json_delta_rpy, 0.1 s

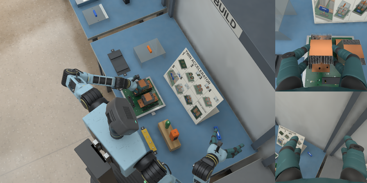R 414 -351 1466, 92 11 -37, 20 -96 21, 112, tips 19 -66 131, 19 66 131, -19 66 131, -19 -66 131. L 444 304 966, 64 -17 -75, -25 -97 0, 47, tips 18 31 130, 19 -32 131, -19 -32 131, -19 31 131. Base. Camera -147 -396 2907, 26 32 -91, 77 -64 -1

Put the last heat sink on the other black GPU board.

{"right": {"position": {"x": 0.4, "y": -0.1, "z": -0.1}}, "left": {"grip": 0.29}}
